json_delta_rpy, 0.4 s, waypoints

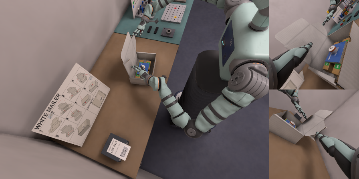R 597 -245 95, 19 38 -91, 42 80 42, 25, tips 47 87 62, 22 120 81, 4 128 85. L 514 102 89, 35 -24 -91, -75 51 -42, 25, tips 47 -87 63, 22 -120 81, 3 -129 83. Base. Camera 360 573 896, 20 -41 -89, -97 -21 -12

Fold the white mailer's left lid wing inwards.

{"right": {"position": {"x": -4.2, "y": 36.9, "z": 0.8}, "thumb": {"thumb_x": 0.0, "thumb_y": 0.0, "thumb_z": -0.1}, "index": {"index_x": 0.2, "index_y": -0.3, "index_z": 0.2}}, "left": {"position": {"x": -57.7, "y": -17.1, "z": 12.7}, "rotation": {"roll": -3.7, "pitch": -5.0, "yaw": 4.3}, "grip": 0.30, "thumb": {"thumb_x": -0.3, "thumb_y": -0.1, "thumb_z": 0.1}, "index": {"index_x": 0.8, "index_y": 0.1, "index_z": 0.0}, "middle": {"middle_x": -0.3, "middle_y": -1.0, "middle_z": -1.7}}}
